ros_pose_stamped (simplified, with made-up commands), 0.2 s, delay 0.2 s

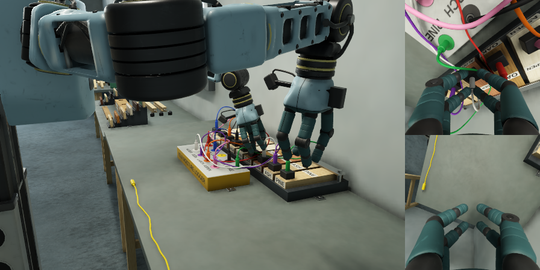R 445 -363 228, -4 8 -100, 91 42 0, 14, tips 19 -15 131, 19 15 131, -19 15 131, -19 -15 131. L 591 52 101, 26 -21 -94, 64 77 0, 14, tips 19 15 131, 19 -15 131, -19 -9 129, -19 9 129. Base. Camera 95 -830 419, 32 91 -27, 94 -34 -2
right_pose: {position: {x: 0.4449, y: -0.3630, z: 0.2277}, orientation: {x: -0.537, y: -0.842, z: -0.024, w: 0.038}}
right_gripper: {position: 0.0139}
right_thumb: {thumb_x: 0.0186, thumb_y: -0.0153, thumb_z: 0.1309}
right_index: {index_x: 0.0186, index_y: 0.0148, index_z: 0.1312}
right_middle: {middle_x: -0.0186, middle_y: 0.0149, middle_z: 0.1313}
right_ring: {ring_x: -0.0186, ring_y: -0.0153, ring_z: 0.1313}
left_pose: {position: {x: 0.5911, y: 0.0525, z: 0.1006}, orientation: {x: 0.337, y: 0.926, z: -0.058, w: 0.159}}
left_gripper: {position: 0.0137}
left_thumb: {thumb_x: 0.0186, thumb_y: 0.0149, thumb_z: 0.1315}
left_index: {index_x: 0.0186, index_y: -0.0150, index_z: 0.1311}
left_middle: {middle_x: -0.0186, middle_y: -0.0093, middle_z: 0.1293}
left_ring: {ring_x: -0.0186, ring_y: 0.0085, ring_z: 0.1291}
base: {forward: 0.0000, left: 0.0000, turn_left: 0.000}

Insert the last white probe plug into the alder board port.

right_pose: {position: {x: 0.4451, y: -0.3628, z: 0.2281}, orientation: {x: -0.537, y: -0.842, z: -0.023, w: 0.038}}
right_gripper: {position: 0.0141}
right_thumb: {thumb_x: 0.0186, thumb_y: -0.0149, thumb_z: 0.1316}
right_index: {index_x: 0.0186, index_y: 0.0150, index_z: 0.1313}
right_middle: {middle_x: -0.0186, middle_y: 0.0157, middle_z: 0.1312}
right_ring: {ring_x: -0.0186, ring_y: -0.0152, ring_z: 0.1313}
left_pose: {position: {x: 0.5917, y: 0.0532, z: 0.1041}, orientation: {x: 0.336, y: 0.928, z: -0.056, w: 0.153}}
left_gripper: {position: 0.0135}
left_thumb: {thumb_x: 0.0186, thumb_y: 0.0150, thumb_z: 0.1315}
left_index: {index_x: 0.0186, index_y: -0.0154, index_z: 0.1313}
left_middle: {middle_x: -0.0186, middle_y: 0.0002, middle_z: 0.1258}
left_ring: {ring_x: -0.0206, ring_y: -0.0004, ring_z: 0.1260}
base: {forward: -0.0001, left: 0.0002, turn_left: 0.000}
